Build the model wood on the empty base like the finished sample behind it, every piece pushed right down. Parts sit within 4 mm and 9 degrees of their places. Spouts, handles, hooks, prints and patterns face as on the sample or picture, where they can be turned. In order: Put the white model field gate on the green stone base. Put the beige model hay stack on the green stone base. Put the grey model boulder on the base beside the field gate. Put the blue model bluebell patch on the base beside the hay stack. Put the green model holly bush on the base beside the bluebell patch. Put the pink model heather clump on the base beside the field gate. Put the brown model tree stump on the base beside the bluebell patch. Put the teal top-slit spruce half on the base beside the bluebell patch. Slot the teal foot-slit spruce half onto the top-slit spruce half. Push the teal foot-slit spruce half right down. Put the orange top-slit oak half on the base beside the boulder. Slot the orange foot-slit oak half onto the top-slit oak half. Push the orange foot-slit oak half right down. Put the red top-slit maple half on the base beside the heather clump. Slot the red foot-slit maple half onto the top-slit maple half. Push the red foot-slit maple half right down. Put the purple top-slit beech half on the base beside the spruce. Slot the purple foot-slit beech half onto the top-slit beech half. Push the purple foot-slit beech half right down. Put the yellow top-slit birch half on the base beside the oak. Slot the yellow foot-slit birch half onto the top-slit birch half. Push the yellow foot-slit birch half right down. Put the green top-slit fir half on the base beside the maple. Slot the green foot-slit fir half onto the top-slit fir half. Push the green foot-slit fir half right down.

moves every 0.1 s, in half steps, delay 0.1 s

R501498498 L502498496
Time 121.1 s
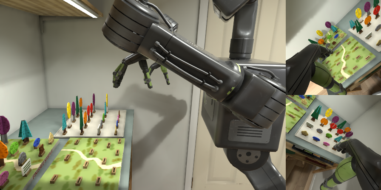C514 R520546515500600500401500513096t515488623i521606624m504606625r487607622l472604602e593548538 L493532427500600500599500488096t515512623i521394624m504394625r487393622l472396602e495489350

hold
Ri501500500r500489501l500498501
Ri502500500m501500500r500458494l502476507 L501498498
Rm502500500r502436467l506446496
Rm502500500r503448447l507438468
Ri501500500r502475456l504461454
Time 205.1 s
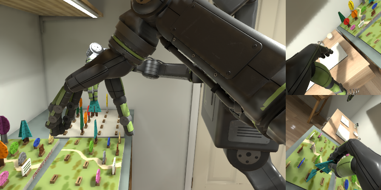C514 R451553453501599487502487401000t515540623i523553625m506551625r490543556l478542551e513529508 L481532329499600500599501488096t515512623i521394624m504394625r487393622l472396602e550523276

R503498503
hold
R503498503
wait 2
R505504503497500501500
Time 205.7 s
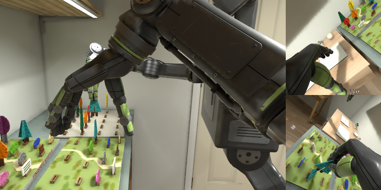C514 R451553453501599487502487401000t515540623i523553625m506552625r490543556l478542551e513529508 L481532329499600500599501488096t515512623i521394624m504394625r487393622l472396602e550523276

R506512501497500503500
R505514503
R504514502
R502514501
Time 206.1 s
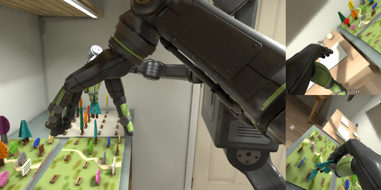C514 R452556453500599485502485401000t515540623i523553625m506552625r490543556l478542551e514531510 L481532329499600500599501488096t515512623i521394624m504394625r487393622l472396602e550523276

R502516501
R504520502
R504526502
R504540502
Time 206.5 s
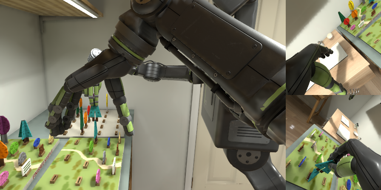C514 R452560453499599485502485401000t514540623i523553625m506552625r490543556l478542551e515533510 L481532329499600500599501488096t515512623i521394624m504394625r487393622l472396602e550523276

R503552503
R503558503
R503558503e504524502
R503544503e502516501
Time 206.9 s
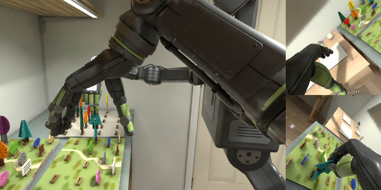C514 R452570453499599485502485401000t514540623i523553625m506552625r490543556l478542551e516538511 L481533329499600500599501488096t515512623i521394624m504394625r487393622l472396602e550523276

R503528503e502510501
Re502504501
hold
hold
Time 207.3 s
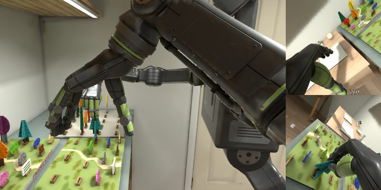C514 R452573453499599485502485401000t514540623i523553625m506552625r490543556l478542551e516539511 L481532329499600500599501488096t515512623i521394624m504394625r487393622l472396602e550523276

hold
R504500502t501520492i498490496m499489494
R504498502t501500500i500499500m500499500
Rt500498500i500502500m500502500
R501494503t500497500i500504500m501504500
R501482503t500491499i501512500m500513499r500499502l500499501
R503468503t500486500i500515500m500516499r500498504l501497503
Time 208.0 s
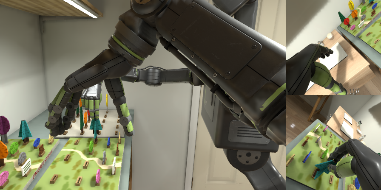C514 R452572453500599486502486401004t515536624i523556625m506555626r490543556l478542551e516539511 L481532329499600500599501488096t515512623i521394624m504394625r487393622l472396602e550523276

R500466509499500506500t500491501i500510500m501511500r500499503l501498505
R496472518499502511500t500496501r500499507
R495484524500502513500r500499505
R495492526501502512500r500499505l500501503
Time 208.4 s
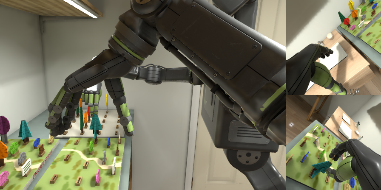C514 R451566455495599486502486401027t515526624i524568625m506568625r490541562l479539555e517537513 L481532329499600500599501488096t515512623i521394624m504394625r487393622l472396602e550523276

R496498518501500507500
Rl500500502
Rr500500501l500500502
hold
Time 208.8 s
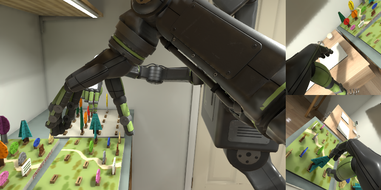C514 R450566458490599486503486401027t515526624i524568625m507568625r490540566l478540559e518537514 L481532329499600500599501488096t515512623i521394624m504394625r487393622l472396602e550523276

Rl500500501
R502502501l501499501
R503510499
R503518499
R502524501497496501500
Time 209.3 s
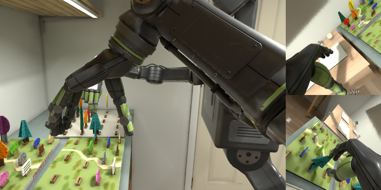C514 R450568458490599486503486401027t515526624i524568625m507568625r490540566l479539560e518538514 L481532329499600500599501488096t515512623i521394624m504394625r487393622l472396602e550523276

R501532503500494500500
R500534504500494500500
R501534503500494500500
R501532503500494500500
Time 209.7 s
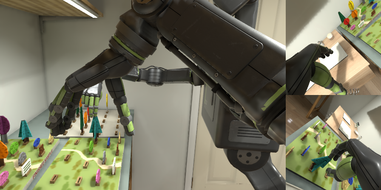C514 R450573458490598485506485401027t515526624i523567625m507568625r490540566l479539560e518541513 L481532329499600500599501488096t515512623i521394624m504394625r487393622l472396602e550523276

R501522503
Re498498499
Ri501500501
hold
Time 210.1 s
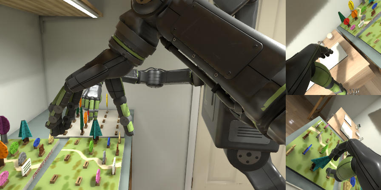C514 R449575457491598484509484402026t515526624i523567625m507568625r490540566l479539560e517541512 L481532329499600500599501488096t515512623i521394624m504394625r487393622l472396602e550523276

hold
R502514505
R502518505i500501501
R502520505
R502522505504500500500
